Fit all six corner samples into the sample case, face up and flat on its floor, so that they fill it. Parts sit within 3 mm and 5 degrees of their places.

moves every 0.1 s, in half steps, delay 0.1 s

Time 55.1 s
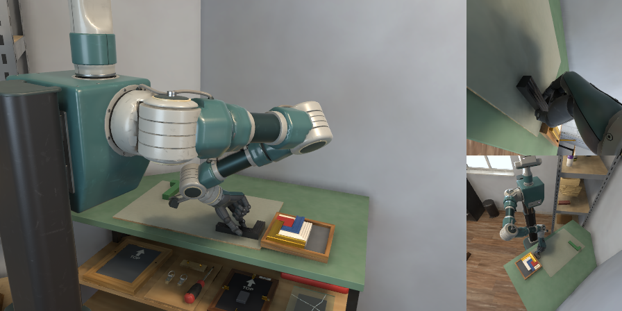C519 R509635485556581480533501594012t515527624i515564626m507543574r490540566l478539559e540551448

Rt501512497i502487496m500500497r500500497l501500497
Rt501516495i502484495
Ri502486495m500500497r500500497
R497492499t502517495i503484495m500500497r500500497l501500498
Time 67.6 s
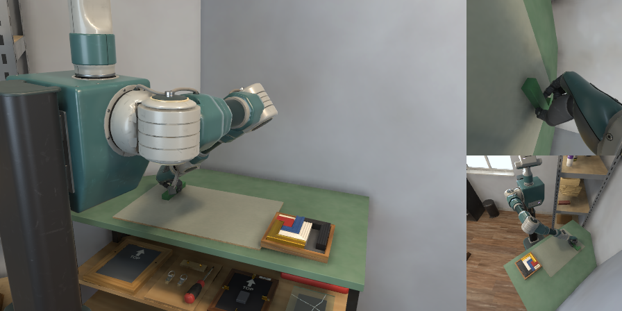C519 R452636551522577560406501533009t516530624i515565625m506544565r490541557l479540552e512546472

R497488499e507496496
R497474499t501515495m500501499r499501499l500501499e506486498
R499460498e508472497
R506450494500508500500
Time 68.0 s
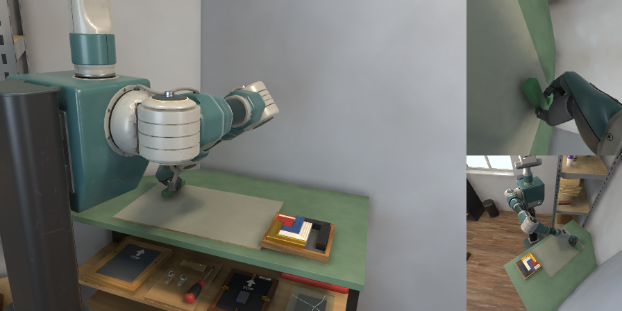C519 R451631551522577560406501533010t516531624i515565625m506545563r490542556l478541551e513543472

R519452483500518500500e532482483
R538464470500536500500e549514471
R562480453499556498500
R576490444499570498500
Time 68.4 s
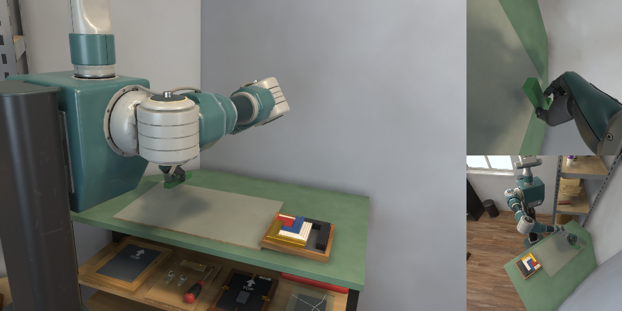C519 R460623546535577553416501555010t516531624i515565625m506545563r490542556l478542551e521543467

R581498441499574498500
R583500440499576498500e523528480
R583502440499578498500e514518487
R584502442499578498500
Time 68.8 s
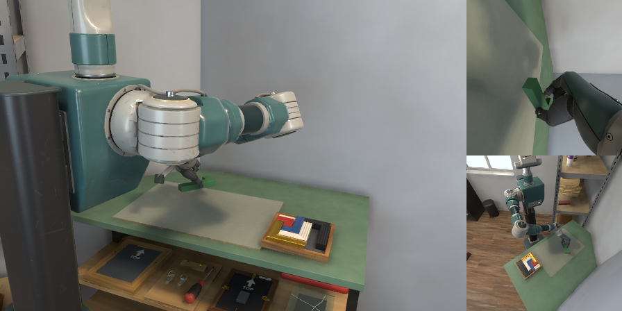C519 R478623533557578527455501589010t516531624i515565625m506545563r490542556l478542551e528548462

R586500443499578498500
R588500442499578498500e509520489
R588500442499578498500e511512488
R589500444499578496500e509504490
